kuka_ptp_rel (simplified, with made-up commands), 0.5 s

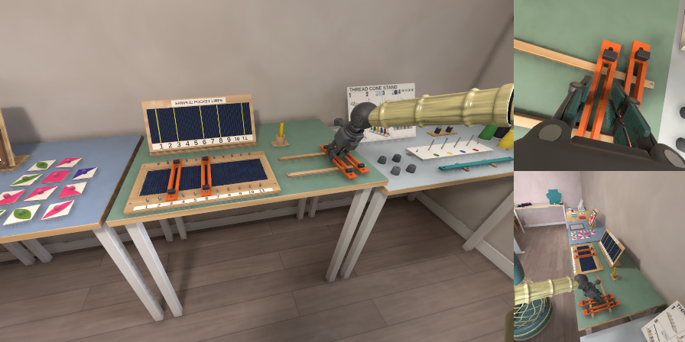R joints 137 53 28 96 102 43 29, 850 -479 41, 46 1 -89, 3 -100 0, 35. Torso joints 489. Base. Camera 137 -16 513, 80 -14 -59, -17 -99 0

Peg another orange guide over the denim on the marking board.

PTP_REL {A1 3.42, A2 -4.24, A3 1.20, A4 2.27, A5 2.10, A6 2.63, A7 4.34}
GRIP(25.0)
